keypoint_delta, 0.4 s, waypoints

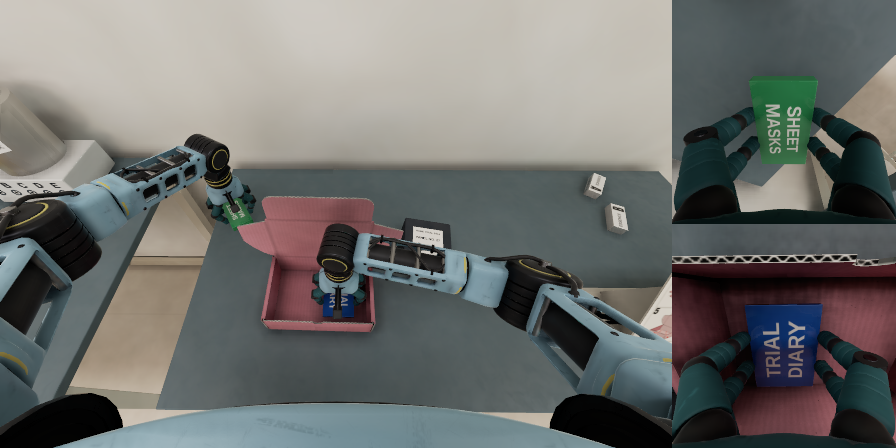R 7 629 231, 1 100 0, -100 1 3, 69, tips 19 -42 131, 19 43 132, -19 43 131, -19 -42 132. L -285 599 464, -6 99 9, -85 0 -52, 53, tips 19 34 131, 19 -35 131, -19 -35 131, -19 34 131. Base. Head 0 55. Camera 1464, 0 82 57, 100 0 0

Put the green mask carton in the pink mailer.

R501520499485500502514499501t500506500i500491500m500491500r500510500 L500500500512500508487500492t500491499i500514498m500514498r500487498 B500500500 E501500
